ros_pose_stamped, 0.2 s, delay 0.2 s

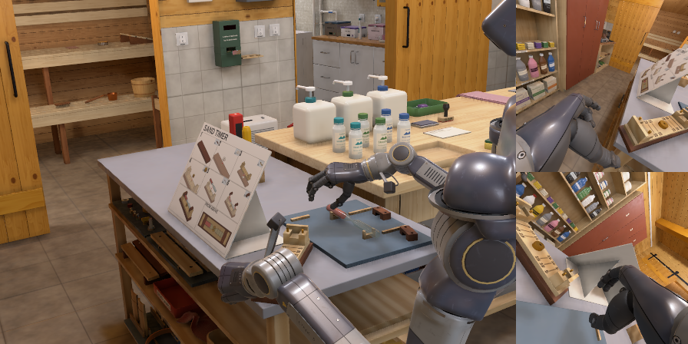R 582 -398 922, 57 -1 -82, 72 48 49, 50, tips 15 14 124, 24 79 125, 6 79 126, -10 40 66, -21 39 59. L 549 34 896, 16 -75 -64, -98 -20 0, 64, tips 15 7 124, 15 -100 125, 6 -43 74, -10 -40 66, -22 -39 59. Base. Camera -52 979 1494, 49 -82 -31, -86 -50 -5
right_pose: {position: {x: 0.5816, y: -0.3980, z: 0.9217}, orientation: {x: 0.487, y: 0.821, z: 0.147, w: 0.260}}
right_gripper: {position: 0.0498}
right_thumb: {thumb_x: 0.0148, thumb_y: 0.0144, thumb_z: 0.1241}
right_index: {index_x: 0.0241, index_y: 0.0790, index_z: 0.1252}
right_middle: {middle_x: 0.0065, middle_y: 0.0794, middle_z: 0.1256}
right_ring: {ring_x: -0.0096, ring_y: 0.0402, ring_z: 0.0659}
right_little: {little_x: -0.0212, little_y: 0.0391, little_z: 0.0594}
left_pose: {position: {x: 0.5490, y: 0.0344, z: 0.8956}, orientation: {x: 0.702, y: -0.573, z: 0.328, w: 0.266}}
left_gripper: {position: 0.0642}
left_thumb: {thumb_x: 0.0151, thumb_y: 0.0073, thumb_z: 0.1240}
left_index: {index_x: 0.0152, index_y: -0.1004, index_z: 0.1249}
left_middle: {middle_x: 0.0060, middle_y: -0.0434, middle_z: 0.0740}
left_ring: {ring_x: -0.0101, ring_y: -0.0404, ring_z: 0.0662}
left_little: {little_x: -0.0215, little_y: -0.0389, little_z: 0.0592}
base: {forward: 0.0000, left: 0.0000, turn_left: 0.000}

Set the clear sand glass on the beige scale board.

right_pose: {position: {x: 0.5761, y: -0.4885, z: 0.9091}, orientation: {x: 0.372, y: 0.885, z: 0.114, w: 0.255}}
right_gripper: {position: 0.0502}
right_thumb: {thumb_x: 0.0149, thumb_y: 0.0145, thumb_z: 0.1241}
right_index: {index_x: 0.0242, index_y: 0.0795, index_z: 0.1251}
right_little: {little_x: -0.0211, little_y: 0.0393, little_z: 0.0591}
left_pose: {position: {x: 0.5492, y: 0.0340, z: 0.8951}, orientation: {x: 0.702, y: -0.573, z: 0.328, w: 0.266}}
left_gripper: {position: 0.0649}
left_thumb: {thumb_x: 0.0152, thumb_y: 0.0074, thumb_z: 0.1239}
left_index: {index_x: 0.0152, index_y: -0.1005, index_z: 0.1249}
left_middle: {middle_x: 0.0060, middle_y: -0.0437, middle_z: 0.0734}
left_ring: {ring_x: -0.0102, ring_y: -0.0402, ring_z: 0.0654}
left_little: {little_x: -0.0207, little_y: -0.0387, little_z: 0.0590}
